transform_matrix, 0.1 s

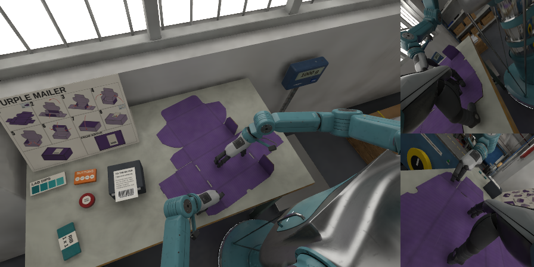R 426 -12 15, 2 2 -100, 19 98 3, 96, tips 15 -11 122, 21 106 124, 4 107 125. L 330 171 -2, 0 -8 -100, 1 100 -8, 29, tips 16 -16 107, 16 -77 107, 6 -43 74. Base. Camera 194 362 881, 40 -34 -85, -58 -81 5
right matrix: -0.982 0.189 0.019 0.426 0.189 0.982 0.022 -0.012 -0.014 0.025 -1.000 0.015; gripper: 0.096; thumb: 0.015 -0.011 0.122; index: 0.021 0.106 0.124; middle: 0.004 0.107 0.125
left matrix: -1.000 0.014 0.000 0.330 0.014 0.997 -0.082 0.171 -0.001 -0.082 -0.997 -0.002; gripper: 0.029; thumb: 0.016 -0.016 0.107; index: 0.016 -0.077 0.107; middle: 0.006 -0.043 0.074
base: 0.000 0.000 0.000

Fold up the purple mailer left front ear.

right matrix: -0.982 0.186 0.004 0.424 0.186 0.982 0.000 -0.016 -0.004 0.000 -1.000 0.005; gripper: 0.084; thumb: 0.015 -0.007 0.123; index: 0.021 0.107 0.124; middle: 0.005 0.093 0.128
left matrix: -1.000 0.013 -0.006 0.330 0.014 0.990 -0.143 0.160 0.004 -0.143 -0.990 -0.004; thumb: 0.016 -0.016 0.106; index: 0.016 -0.078 0.107; middle: 0.006 -0.044 0.074
